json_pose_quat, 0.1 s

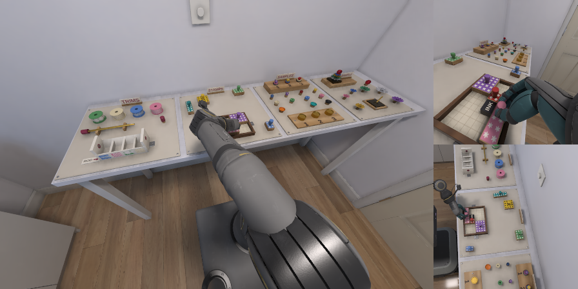R 404 -5 55, 57 -1 -82, -5 -100 -2, 12, tips 12 26 104, 18 51 105, 3 51 105. Camera 12 140 475, 60 -15 -79, -25 -97 0
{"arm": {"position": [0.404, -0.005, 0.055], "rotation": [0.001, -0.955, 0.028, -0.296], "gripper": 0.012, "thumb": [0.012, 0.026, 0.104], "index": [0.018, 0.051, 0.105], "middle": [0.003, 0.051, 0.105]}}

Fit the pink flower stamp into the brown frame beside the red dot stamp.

{"arm": {"position": [0.403, -0.004, 0.049], "gripper": 0.000, "thumb": [0.014, 0.034, 0.102], "index": [0.018, 0.045, 0.103], "middle": [0.003, 0.050, 0.104]}}
